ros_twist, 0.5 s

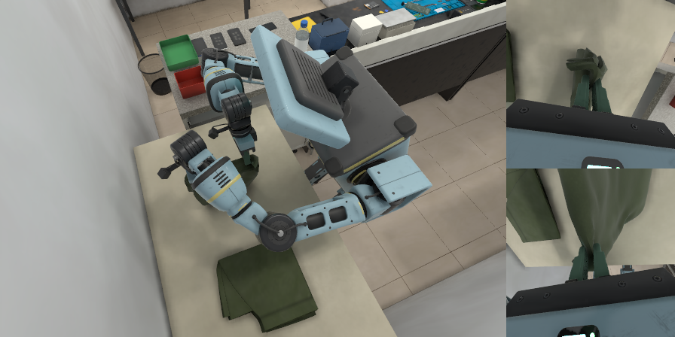R 377 -39 277, 0 26 -97, 0 -97 -26, 11. L 555 -42 284, 10 -18 -98, -3 -98 18, 7. Base. Camera 498 403 1041, -15 -46 -88, -93 36 -3

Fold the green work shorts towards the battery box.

right_twist: {linear: {x: -0.004, y: 0.000, z: 0.111}, angular: {x: 0.00, y: -0.04, z: 0.00}}
right_gripper: {position: 0.006}
left_twist: {linear: {x: -0.002, y: 0.001, z: 0.117}, angular: {x: 0.01, y: -0.03, z: 0.00}}
left_gripper: {position: 0.006}
cmd_vel: {linear: {x: 0.000, y: 0.000}, angular: {z: 0.000}}
